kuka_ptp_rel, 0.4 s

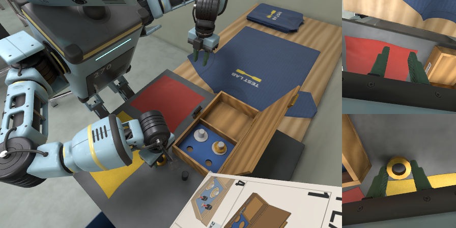R joints 119 36 -87 96 89 -92 62, 538 -168 881, 0 0 -100, -2 -100 0, 43. L joints 147 54 -99 121 -71 93 -24, 421 234 996, 0 0 -100, 100 -1 0, 36. Torso joints 356. Base. Camera 718 -310 1464, -38 44 -81, 77 63 -2

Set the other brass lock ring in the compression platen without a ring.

R: PTP_REL {A1 5.18, A2 -6.72, A3 1.80, A4 -6.50, A5 4.29, A6 -4.40, A7 0.61}
R: GRIP(32.9)
L: PTP_REL {A1 -0.22, A2 0.02, A3 -0.13, A4 -0.08, A5 -0.17, A6 -0.13, A7 -0.14}
SET_torso({t1 1.1})
